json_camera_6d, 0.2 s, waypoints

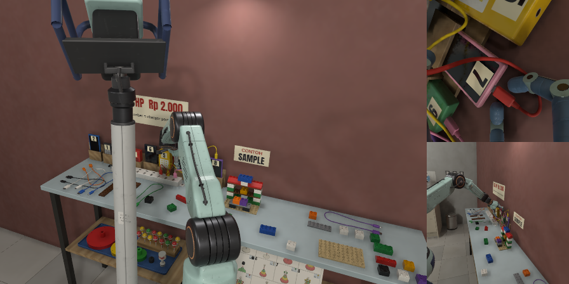R -157 48 1567, 16 24 96, 22 -95 20, 73, tips 0 -89 143, 20 11 137, -20 10 135. Base. Camera 829, 4 -92 -39
{"arm": {"position": [-0.157, 0.048, 1.567], "rotation": [-0.962, -0.177, 0.209, 0.219, -0.954, 0.202], "gripper": 0.073, "thumb": [0.000, -0.089, 0.143], "index": [0.020, 0.011, 0.137], "middle": [-0.020, 0.010, 0.135]}, "base": [0.000, 0.000, 0.000]}

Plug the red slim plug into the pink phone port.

{"arm": {"position": [-0.157, 0.048, 1.567], "rotation": [-0.962, -0.177, 0.209, 0.219, -0.955, 0.201], "gripper": 0.076, "thumb": [0.000, -0.087, 0.143], "index": [0.023, 0.013, 0.141], "middle": [-0.020, 0.012, 0.138]}, "base": [0.000, 0.000, 0.000]}
